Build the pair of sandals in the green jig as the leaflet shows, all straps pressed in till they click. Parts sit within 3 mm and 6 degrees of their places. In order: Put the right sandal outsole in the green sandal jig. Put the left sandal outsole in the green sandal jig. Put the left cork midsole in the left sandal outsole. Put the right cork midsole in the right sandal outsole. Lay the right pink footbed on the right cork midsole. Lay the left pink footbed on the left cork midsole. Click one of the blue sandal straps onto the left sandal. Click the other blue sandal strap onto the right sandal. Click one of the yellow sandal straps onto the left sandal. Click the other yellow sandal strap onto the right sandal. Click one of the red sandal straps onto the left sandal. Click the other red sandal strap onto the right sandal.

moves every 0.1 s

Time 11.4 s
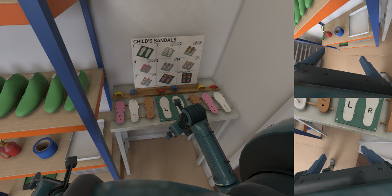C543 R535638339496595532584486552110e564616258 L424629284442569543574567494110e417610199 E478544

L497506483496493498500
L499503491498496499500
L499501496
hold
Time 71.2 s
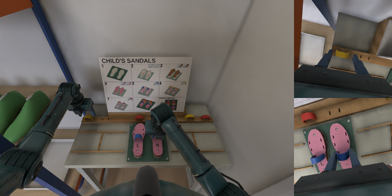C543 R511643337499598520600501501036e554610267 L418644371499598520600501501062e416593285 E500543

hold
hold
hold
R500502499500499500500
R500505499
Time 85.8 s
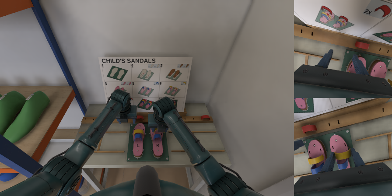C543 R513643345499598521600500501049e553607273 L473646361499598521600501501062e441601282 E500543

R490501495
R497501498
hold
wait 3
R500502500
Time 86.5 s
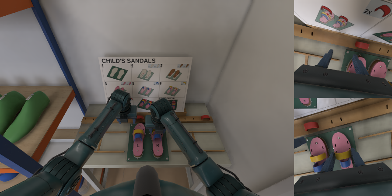C543 R511643344499598521600500501049e552607272 L473646361499598521600501501062e441601282 E500543

R500504500500499500500
R499505500
R500505500
R500505499
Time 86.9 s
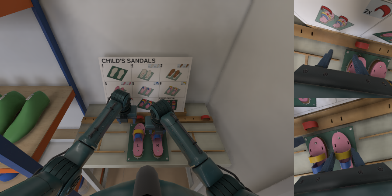C543 R511645344499598521600501502049e552608272 L473646361499598521600501501062e441601282 E500543

R500505500
R500503500
hold
hold
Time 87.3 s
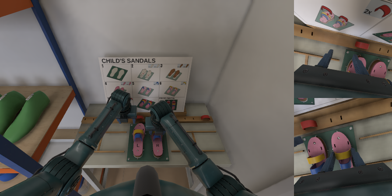C543 R511647344499598521600501502049e552608271 L473646361499598521600501501062e441601282 E500543

R500502500
R500505500
R500507500
R500506500
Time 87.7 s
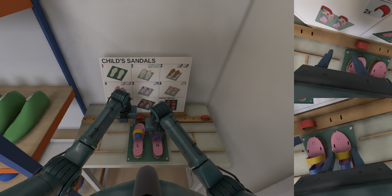C543 R511648344499598521600501502049e552608271 L473646361499598521600501501062e441601282 E500543

R500508500 L500500500
R500510500
hold
hold
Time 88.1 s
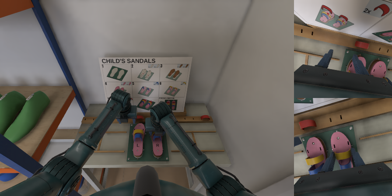C543 R511648345499598521600500502049e552608272 L473646361499598521600501501062e441602282 E500543

R500506500
R500502500
R500499500
R500497500
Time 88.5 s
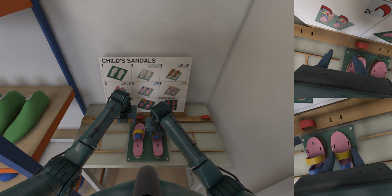C543 R511648344499598521600500502049e552608271 L473646360499598521600501501062e441601282 E500543

hold
hold
R500499500
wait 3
R500502500
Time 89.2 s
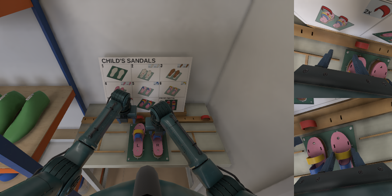C543 R511647344499598521600501502049e552608271 L473646361499598521600501501062e441601282 E500543

R500504500500500500513
hold
hold
hold
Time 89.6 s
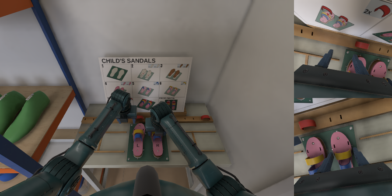C543 R511648344499598521600500502062e552608271 L473646361499598521600501501062e441601282 E500543

R500499500
R500491500
R500483500
R503477502
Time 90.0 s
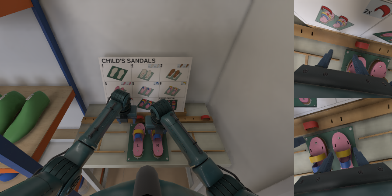C543 R511643344499598521600501502062e552608272 L473646361499598521600501501062e441601282 E500543

R508478506 L501500501
R520486514499501500500 L508497506
R531497521 L517495512
R540506524 L529498520499500500500
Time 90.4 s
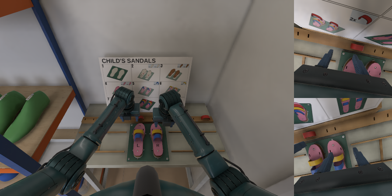C543 R521639351499598520600501501062e555605276 L478645364499598521600501501062e444599285 E500543

R544510522 L535502525
R548512517 L529504521
R548512512 L516506511
R546511507 L506504504
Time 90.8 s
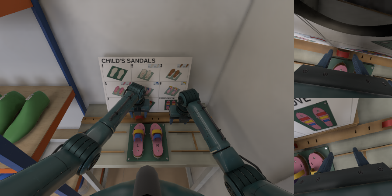C543 R541644358499598520600501501062e565604277 L488647371499598520600501501062e455590293 E500543

R541510503 L502501501
R529507501
R517504501
hold
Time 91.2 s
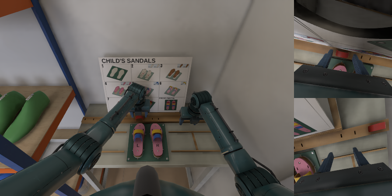C543 R551646358499598520600501501062e572604276 L488647371499598520600501501062e456590293 E500543

R502500500
hold
hold
L500506500
L500511500500500500495
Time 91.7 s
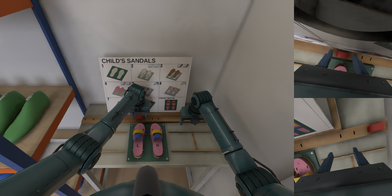C543 R552646358499598520600501501062e572604276 L488649371499598520600501501062e456590293 E500543

L500512499
L500509500501501500495
L500506500500500500496
L500503500500500500500
